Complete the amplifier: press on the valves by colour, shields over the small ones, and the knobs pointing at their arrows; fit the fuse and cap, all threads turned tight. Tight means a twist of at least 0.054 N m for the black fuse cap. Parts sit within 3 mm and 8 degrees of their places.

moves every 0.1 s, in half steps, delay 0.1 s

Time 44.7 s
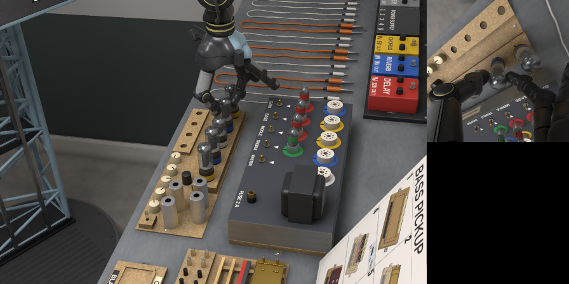C536 R492695554499600500579500561025t500474675i530614666m500523677r470619662e431530567

R504434496i500497502r500492506
R511414488500498500500t500508498i500497502r500492506
R530406471500492500500r500492505
R550416453500486500500i500497502r500492505
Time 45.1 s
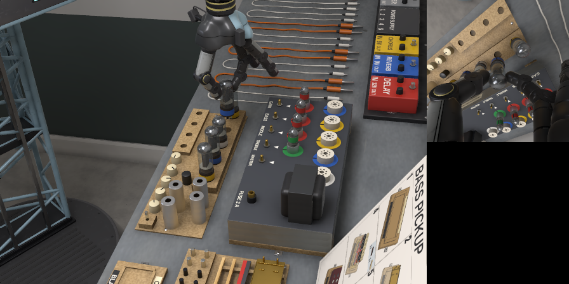C536 R493681553500600500578500562025t500475675i530609669m500523678r470610668e424524568

R568440437501480501500
R579458428501478501500t500507498r500494503
R581470426500478500500
R581472426499478499500r500496502
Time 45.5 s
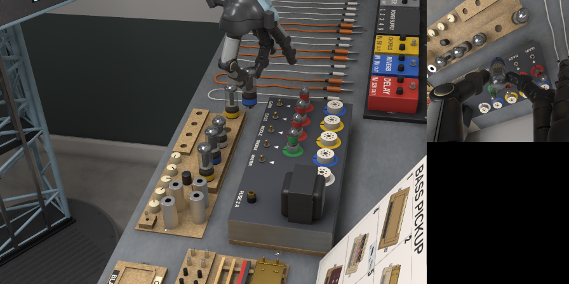C536 R507669540499600500569500573025t500475676i530607671m500523678r470602673e422524562

R581474426499476499500r500495502
R584476423500476500500
R584478423501478499500
R583484424500478497500r500498501e542570468
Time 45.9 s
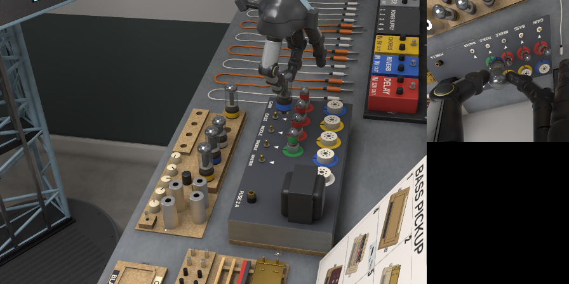C536 R524664524499600500556500583025t500475676i530607671m500523678r470596675e428535553

R574504430499478499500
R565528440499480499500
R546556458499488499500
R523566475499494499500
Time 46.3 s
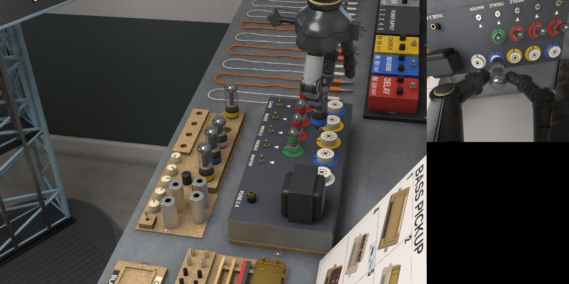C536 R540667510499600501542500591025t500475676i530607671m500523678r470595676e439556545

R508554494
R501534501
R499516501
hold
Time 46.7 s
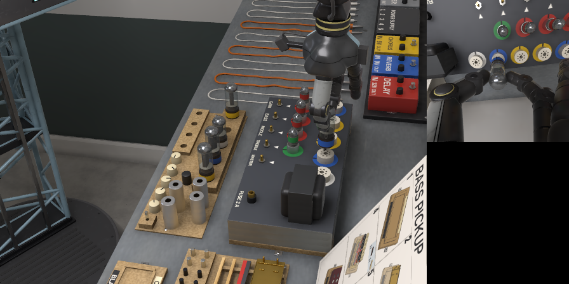C536 R541675509499600500541500591025t500475676i530607671m500523678r470595676e442561544

hold
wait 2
R500502503
R500506503500498500500
R500510503
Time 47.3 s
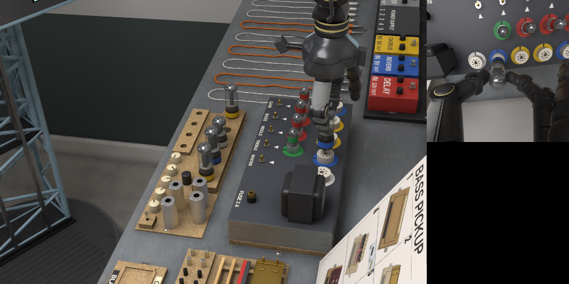C536 R541676509500600500542500591025t500475676i530607671m500523678r470595676e442561544

R500512500
R500512500
R500510500
R500510500
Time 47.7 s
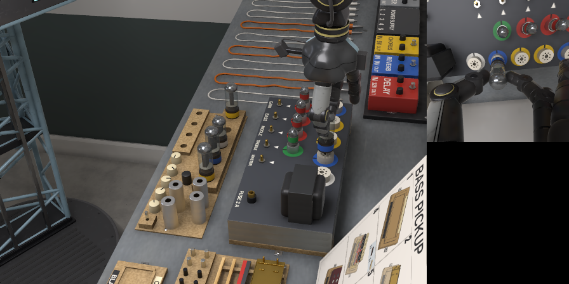C536 R541679509500600500541500591025t500475676i530607671m500523678r470595676e442562544

R500510500
hold
hold
hold
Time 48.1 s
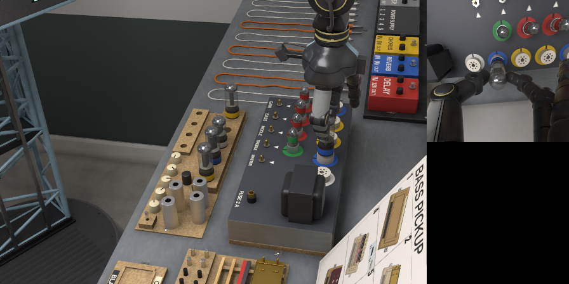C536 R541681509500600500541500591025t500475676i530607671m500523678r470595676e443563544

R499500499t500509497m500485495r500502499
R499504499t500518493i500502498m500472488r500505498
R500510500t500527488i500502499m500460479r500504498
R499516501i500499500r500500499
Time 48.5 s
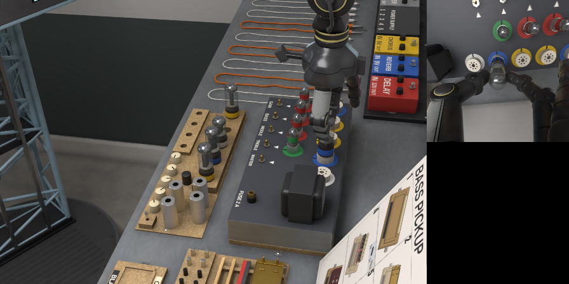C536 R541681509500600500541500591023t500476675i530607670m500522677r470598675e443563544

R499522501t500527488i500496502m500460479r500497501
R499528501i500497502
R500528500t500526489i500495503m500460480r500498501
hold
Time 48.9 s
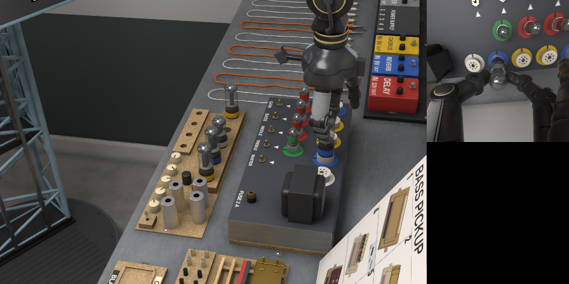C536 R541682509500600499541500591022t500477674i530605672m500522677r470596675e443564543

R499518501i500498501
R499508501i500498501
R499500501
R499496501
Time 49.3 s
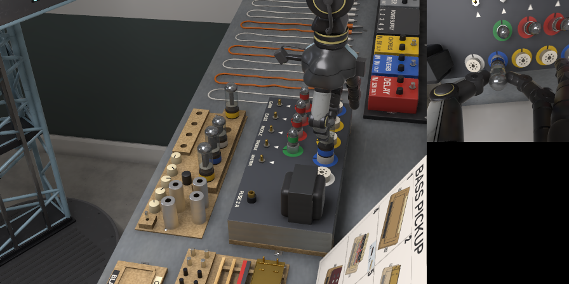C536 R541681509500600500541500591023t500476675i530601674m500522677r470595676e443563543

R500494500500500500500
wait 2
R500498500t500514495m500479492
Rt500501500m500499500
Rt500499500m500501500
R500498500
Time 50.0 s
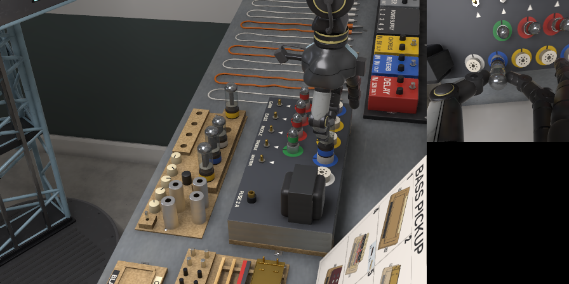C536 R541681509500600500541500591024t500475675i530601674m500523677r470595676e443563543

R500484500t500500499
R499468501t500501499
R496450502t500498499m500502499
R487446505500504500500t500494500i500509495m500506500r500511495
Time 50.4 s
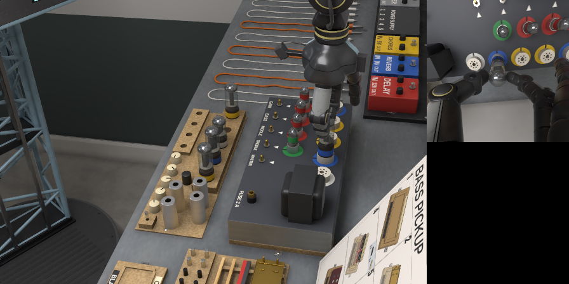C536 R541677509500600500541500591028t500473675i530601674m500524677r470595676e441560544

R461460512500510500500i500514491m500507501r500520489
R431478520500516500500i500513491r500520488
R407496525500522500500i500510493r500516489
R399506528501526501500i500511491r500511491
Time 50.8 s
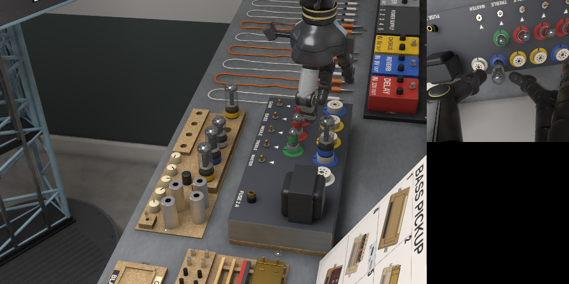C536 R532670512501600499548500588039t500468675i530614666m500530678r470615665e433546546

R395514530501526501500t500499501i500509493r500507494
R395514530501526501500r500503497
R395514530501526501500i500503497r500503497
R395516530501526501500
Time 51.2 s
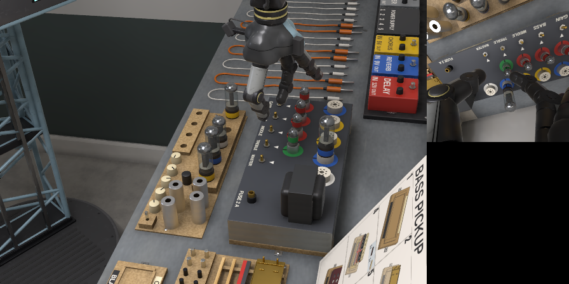C536 R513673518501600499562500579041t500467676i530623658m500531678r470620661e426535549

R398520530501526501500
R400524530500524503500r500503497
R421534522500518503500r500503497
R445540517501512501500r500503497
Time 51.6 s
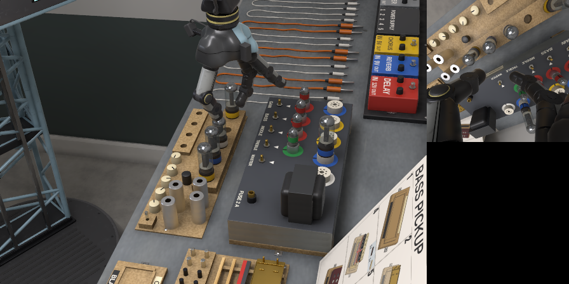C536 R489677524500600499576500564041t500467676i530624657m500531678r470618662e417524553

R472536506r500503497
R490526502r500503497
R500514500r500504496
R501506501500502500500
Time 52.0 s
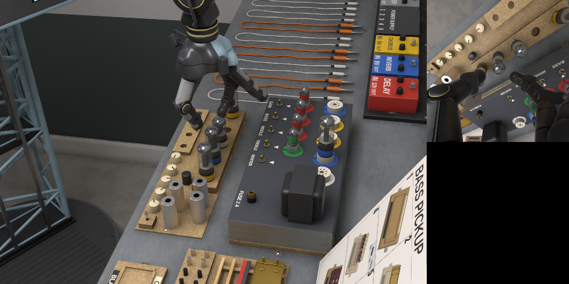C536 R484684526500600500579500562041t500467676i530624657m500531678r470616665e418525552

R500500500r500506495
hold
hold
R500510500r500505496
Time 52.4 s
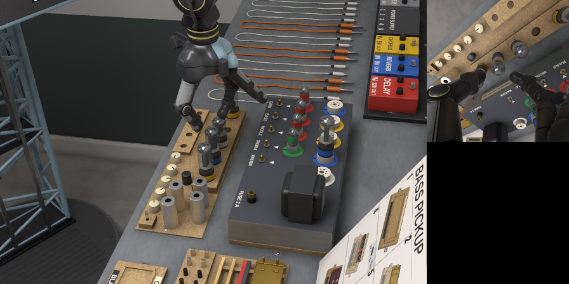C536 R484684526500600500579500561041t500467676i530624657m500531678r470617664e418525553

R499522499r500505496
R497536500r500505496
R500544500r500504496
R499540501r500503497
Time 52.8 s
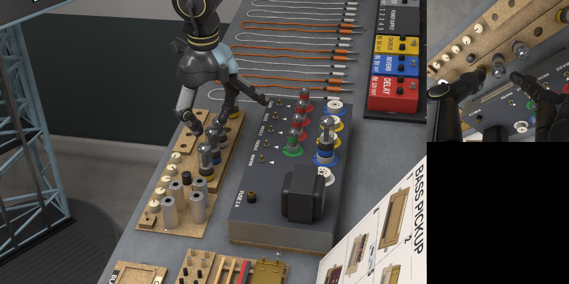C536 R484690526500600500579500561041t500467676i530624657m500531678r470622659e421529551

R500530500t500502500m500498500
R499518499t500506500m500495500
Rt500509500m500491500
R500504500t500505500m500495500
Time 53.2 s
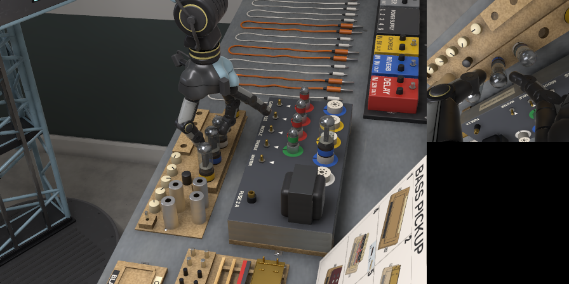C536 R484695526500600500579500561035t500470676i530624657m500528678r470624657e423532550

Rt500505500m500495500
Rt500502499m500497499
R500496500t500504499i500497503m500493498r500497503
R499484501t500506498i500493506m500488496r500493506
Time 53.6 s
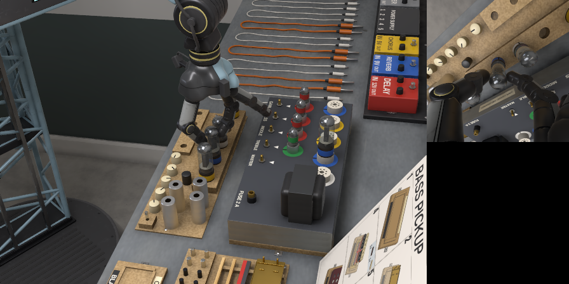C536 R484696526500600500579500561027t500474676i530624657m500525679r470625657e423532550

R500464500500498500500t500507498i500493506m500487496
R506438503t500508497i500492506r500492506
R517418505500496500500i500492506r500492506e473458529
R540414516500488500500i500492506r500492506e483466533
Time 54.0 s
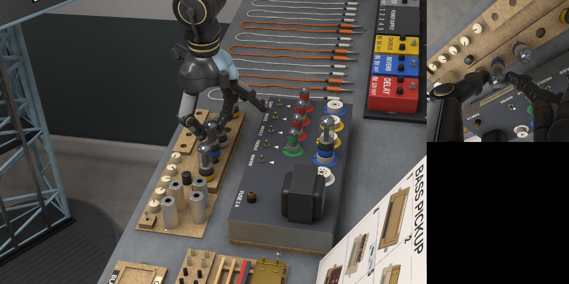C536 R485687526500600500579500562025t500474676i530616664m500523678r470616664e419525553

R564424525499482501500i500492505r500492505e497482527
R584442533500478503500t500508498i500492505r500492505e513502518
R594456537501474501500i500492505r500492505e527516515
R599466538500472500500i500492505r500492505e536526512
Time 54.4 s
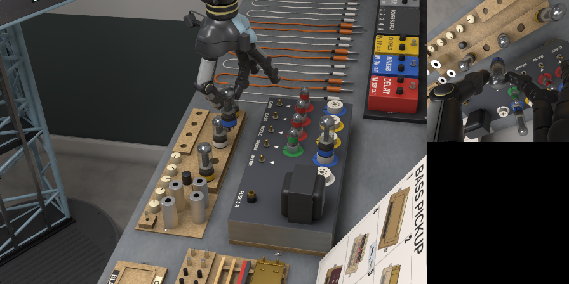C536 R496673531500600500572500570025t500475675i530607670m500523678r470607670e419523557

R599470538500472500500e537530510
R600472540500472500500
R599470538501472499500
R600470540500474497500
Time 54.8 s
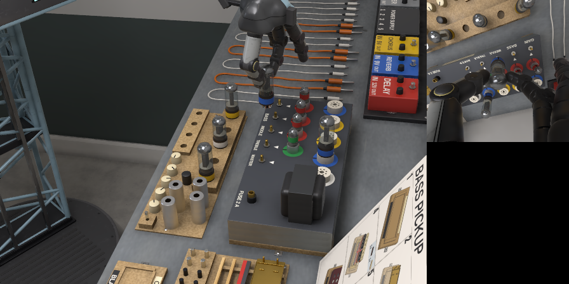C536 R517667538499600500556501583025t500475676i530599675m500523678r470600675e427530559

R599472538499474499500
R600478540499472499500
R599488538500472500500
R584516533501476499500
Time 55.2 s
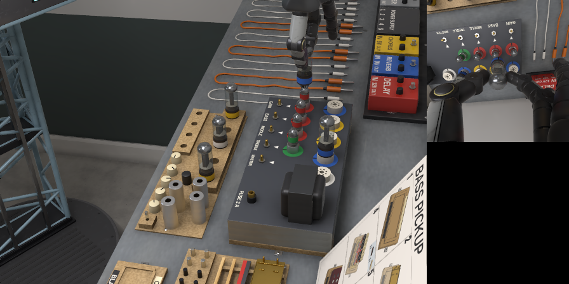C536 R537661547499600500539501592025t500475676i530599675m500523678r470599675e436539562

R567544528500482497500
R542566517500488497500
R520568508
R506554500499498499500
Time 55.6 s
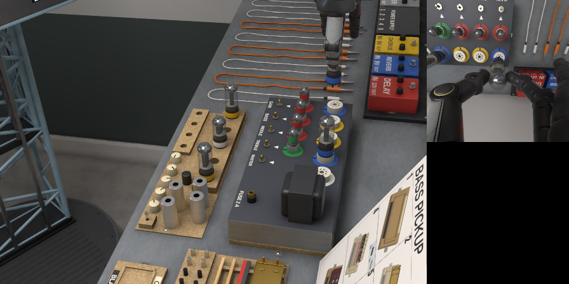C536 R552668552499600500526500597025t500475676i530599675m500523678r470599675e447553563

R500532500
R499512501
hold
hold
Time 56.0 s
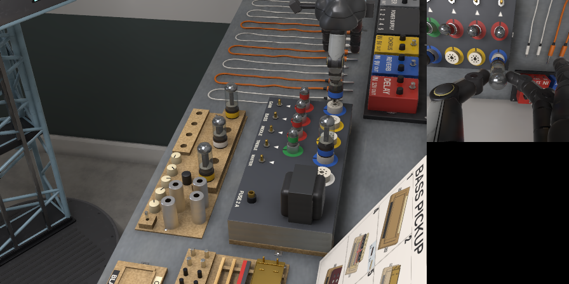C536 R552676553499600499525501597025t500475676i530599675m500523678r470599675e449558563

hold
R500500500
R500504500500498500500
R500508500500494500500
R499510501
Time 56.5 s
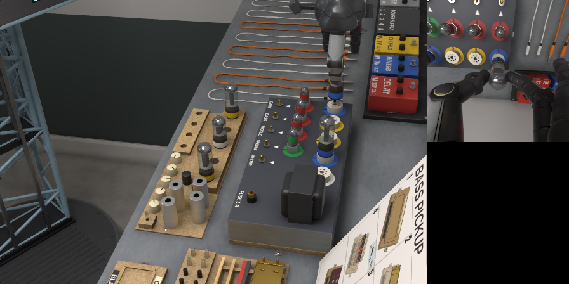C536 R552676553500600499524501597025t500475676i530599675m500523678r470599675e449558563

R499508501
R500508500
R500508500
R500508500
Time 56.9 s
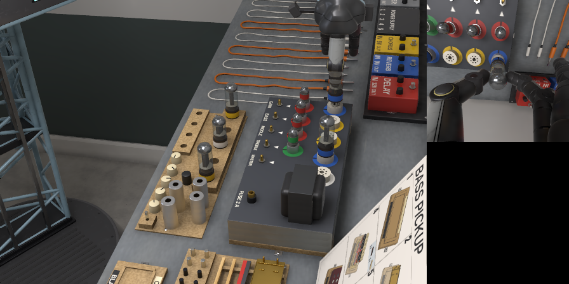C536 R552678553500600499522501597025t500475676i530599675m500523678r470599675e450559563

R500508500
R499508499
R499508499
hold
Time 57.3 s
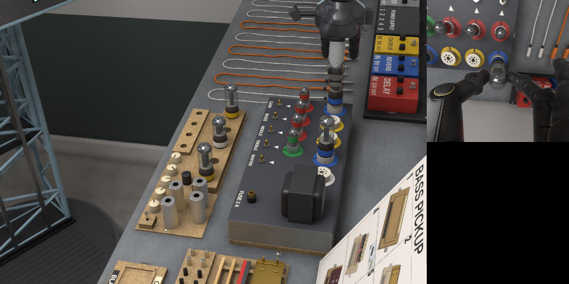C536 R553680553500600499522501597025t500475676i530599675m500523678r470599675e450560563

R500502500
R500500500
hold
Rt500510496i500501499m500484494r500501499
R499500501t500519493i500502498m500471488r500503498
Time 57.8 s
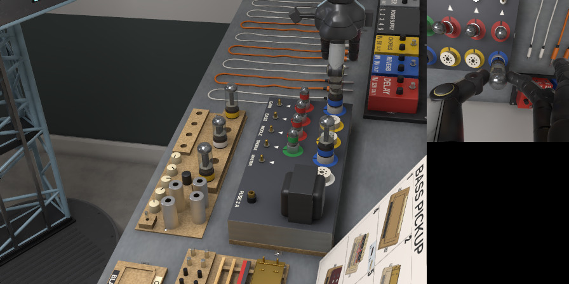C536 R553681553500600499522501597025t500475676i530599675m500523678r470599675e450560563

R500504500t500528488i500501499m500459479r500502499
R500510500i500498501m500459478r500499500
R499516499i500496502
R499524499i500496502m500459479r500497501
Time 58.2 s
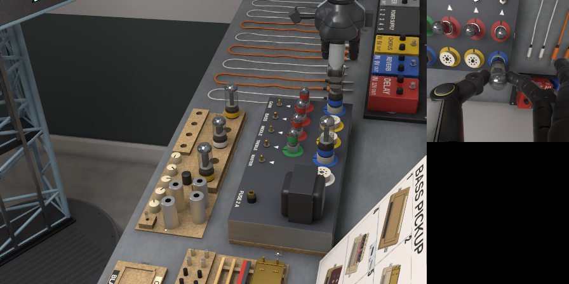C536 R553681553500600499522501597023t500476675i530600674m500522678r470601674e450560563

R499530501i500497501r500496502
R499530501
R499526501501500501500
R499518501
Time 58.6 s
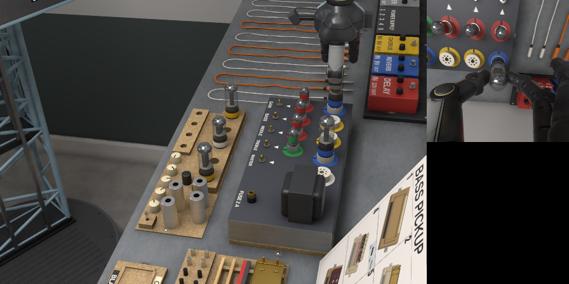C536 R553682553501600499522501597023t500476675i530595676m500522677r470596676e451561563

R499510501
R500502500
R500496500
R500496500
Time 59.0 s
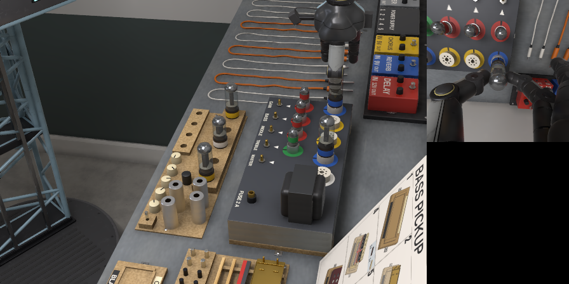C536 R552681553500600500522500597023t500476675i530595676m500522677r470595676e450561562

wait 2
R500498500t500514495m500478492
R500500500t500501500m500499500
Rt500499500m500501500
R500498500
R499486501t500500499
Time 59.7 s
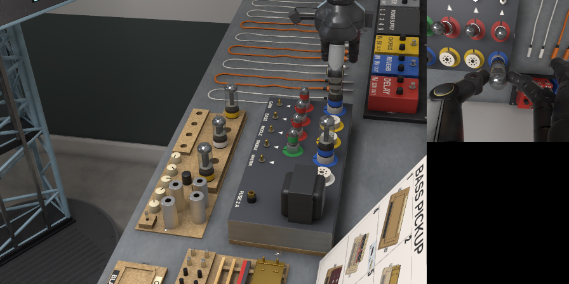C536 R553681553500600500522500597027t500474676i530595676m500524678r470595676e450560562

R499468501
R496450502500498500500t500498499m500502499
R487444502500494500500t500493500i500511494m500507500r500511494
R461458510500482500500i500517491r500517491
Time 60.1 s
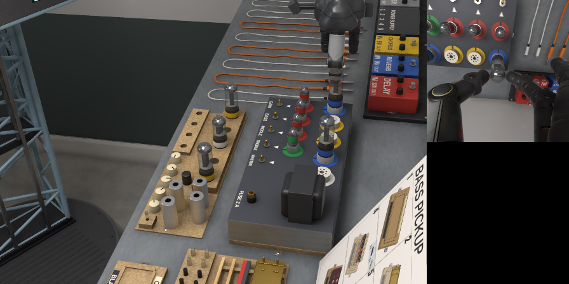C536 R552673553500600500521500598032t500471675i530597675m500527678r470597675e448555563

R431478517500468500500t500495501i500517490r500520487
R409496524500456500500i500515490r500515490
R399506525500452500500i500513490r500511491
R393514528501450501500i500510492r500508493
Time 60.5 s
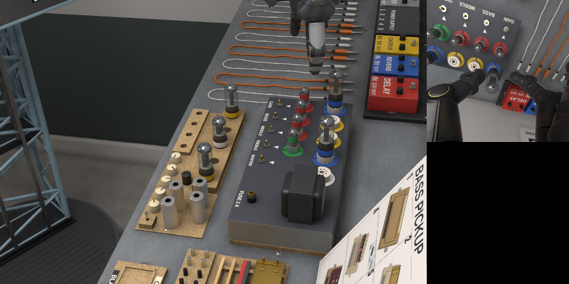C536 R535671557501600499493501600041t500467676i530618662m500531678r470620661e437541560

R393514528500450503500i500506495r500504496
R393514526500450503500r500503497
R395516527501450501500
R395520527501450501500i500501499r500503497
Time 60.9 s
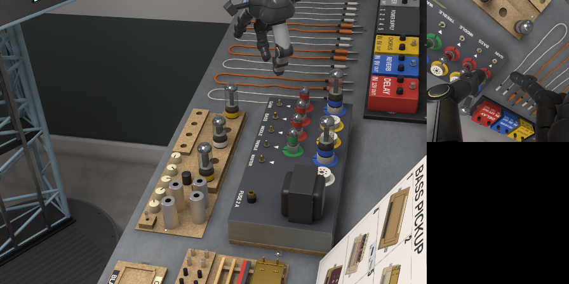C536 R513674563501600499458501591041t500467676i530624658m500531678r470618663e426530557

R402524525501454501500r500503497
R423532521501464501500
R445540514501474501500e497498497
R472538506500486503500e510508498
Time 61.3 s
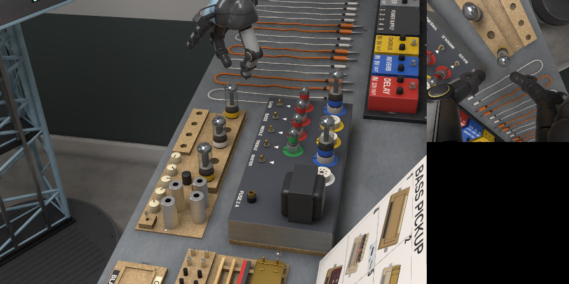C536 R497681567501600500435501576041t500466676i530625657m500531678r470616665e421526555

R490526505r500506495e513512498
R499514501e508510497
Re503504500
Rr500505496
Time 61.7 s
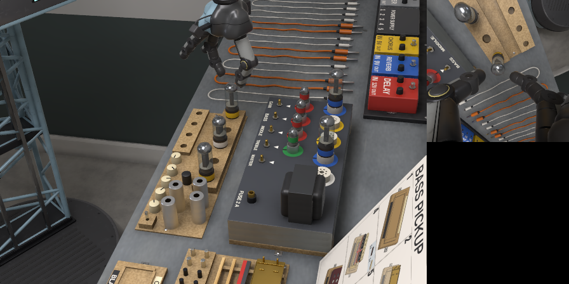C536 R495685568500600499434500575041t500466676i530625657m500531678r470618663e422528555

Rr500505496
Rr500505496
R499510499r500504496
R499522499
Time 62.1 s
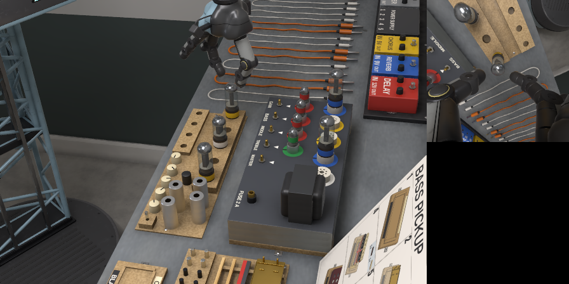C536 R495685568500600499434500575041t500466676i530625657m500531678r470623659e423528555

R500536500
R501544499
R500540500
R500532500t500502500m500499500
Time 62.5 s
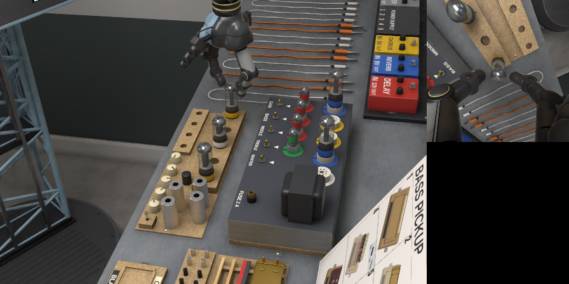C536 R495692568499600500434500575042t500466676i530625657m500531678r470624657e426532555

R500516500t500506500m500495500
R499508499t500509500m500492500
R499502499t500505500m500490500
Rt500505500m500495500
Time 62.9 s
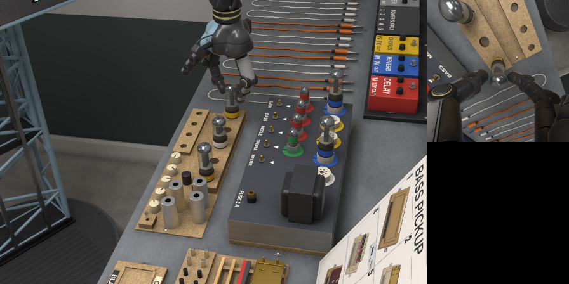C536 R496696568500600500434500575030t500472676i530625657m500526678r470624657e428534555

R500500500t500501500m500499500
R500498500t500504499i500498502m500496498r500498502
R500484500t500506498i500494505m500491497r500494505
R501466499t500508497i500493506m500488496r500493506
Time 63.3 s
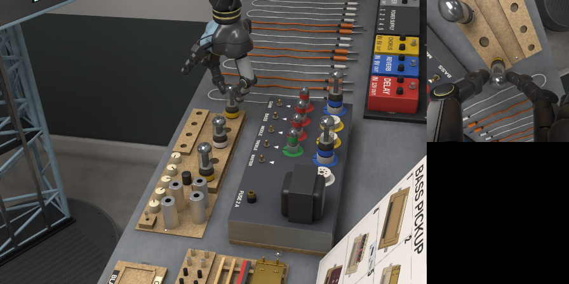C536 R496695568500600499434500575027t500474676i530624658m500524678r470624658e428534555

R506438497i500492506r500492506
R514418491501502499500t500508497i500492506r500492506
R536412479500506500500t500508498i500492506m500488496r500492506
R559420467501508501500i500492505r500492505
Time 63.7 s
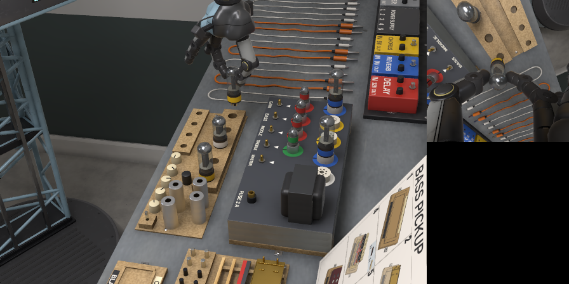C536 R499680566501600499435501576025t500475675i530613666m500523678r470613666e421527554

R578438458501512501500t500507498i500492505r500492505
R586452452500514500500i500492505r500492505
R588462448500514500500i500492505r500492505
R592464449500514500500i500492504r500492504
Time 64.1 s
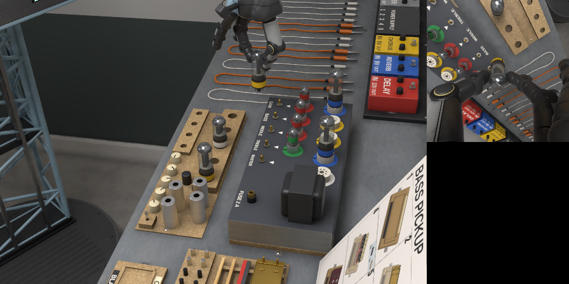C536 R513670558500600500441500581025t500475676i530604671m500523678r470604672e422529552

R592466447500514500500i500493503r500494503
R592466449499514499500i500495502r500495502
R592472449499514499500
R591484451499514499500
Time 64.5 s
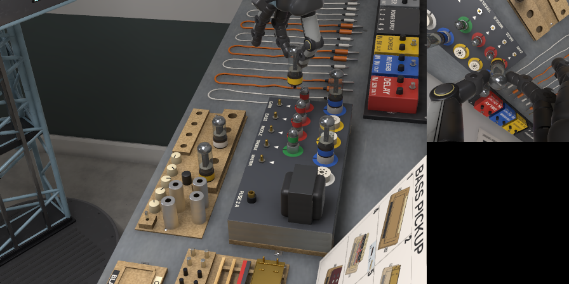C536 R532662547499600500449499586025t500475676i530596675m500523678r470597675e429538550

R579512454499512499500i500498501r500498501
R564540464499510499500
R538562478
R518568490
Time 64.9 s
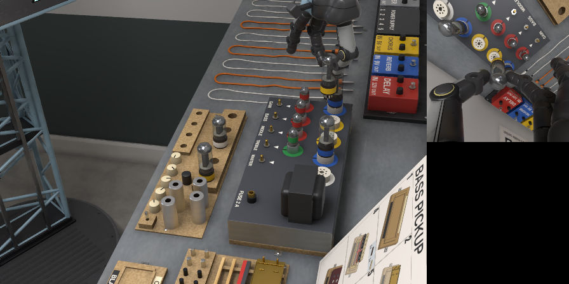C536 R547666539499600501456499590025t500475676i530595676m500523678r470595676e440553549

R506554497
R501532499
hold
R497504500
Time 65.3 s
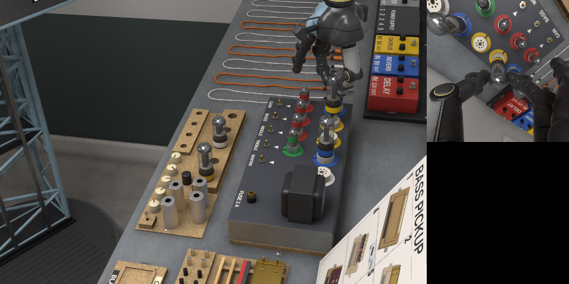C536 R549676538499600500456500590025t500475676i530595676m500523678r470594676e444561548

hold
hold
hold
R500502500500504500500
R500506503500506500500
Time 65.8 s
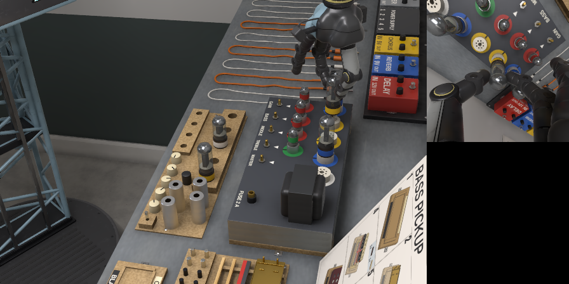C536 R549676538500600500457500590025t500475676i530595676m500523678r470594676e444561548

R500510503500506500500
R500510500
R499508499
R499508499
